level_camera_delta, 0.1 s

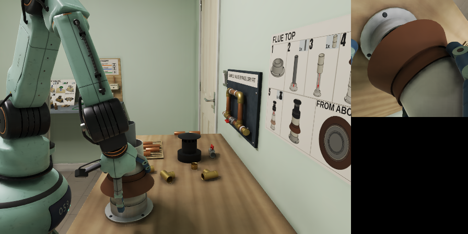R -145 311 612, -2 81 59, -1 -59 81, 127, tips 0 -82 147, 59 30 151, -59 30 151. Base. Camera 429, 0 22 98, 100 1 0

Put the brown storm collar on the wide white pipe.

R500503500500500500485t500501500i489499502m511499502 B500500500
